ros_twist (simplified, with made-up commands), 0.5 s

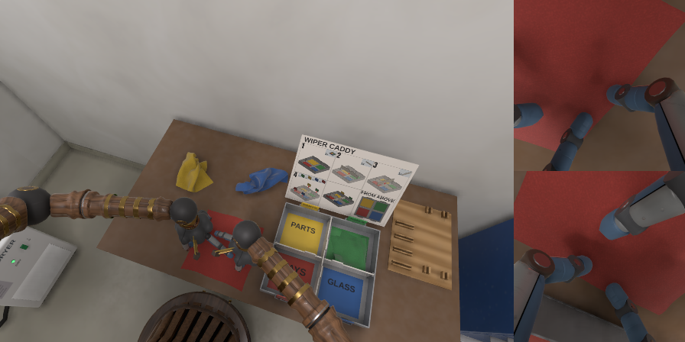R 451 -167 29, 0 0 -100, 97 -24 0, 31, tips 0 -25 179, 146 0 157, 0 25 179, -146 0 158. L 461 40 26, -1 1 -100, -97 24 1, 32, tips 0 26 179, 146 0 157, 0 -26 179, -146 0 157. Base. Camera 257 -259 1090, 45 15 -88, 31 -95 0

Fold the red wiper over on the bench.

right_twist: {linear: {x: 0.000, y: 0.000, z: -0.008}, angular: {x: 0.00, y: 0.00, z: 0.00}}
right_gripper: {position: 0.031}
right_thumb: {thumb_x: 0.000, thumb_y: 0.000, thumb_z: 0.000}
right_index: {index_x: 0.000, index_y: 0.000, index_z: 0.000}
right_middle: {middle_x: 0.000, middle_y: 0.000, middle_z: 0.000}
right_ring: {ring_x: 0.000, ring_y: 0.000, ring_z: 0.000}
left_twist: {linear: {x: -0.002, y: 0.000, z: -0.007}, angular: {x: 0.00, y: 0.00, z: 0.00}}
left_gripper: {position: 0.032}
left_thumb: {thumb_x: 0.000, thumb_y: 0.000, thumb_z: 0.000}
left_index: {index_x: 0.000, index_y: 0.000, index_z: 0.000}
left_middle: {middle_x: 0.000, middle_y: 0.000, middle_z: 0.000}
left_ring: {ring_x: 0.000, ring_y: 0.000, ring_z: 0.000}
cmd_vel: {linear: {x: 0.000, y: 0.000}, angular: {z: 0.000}}
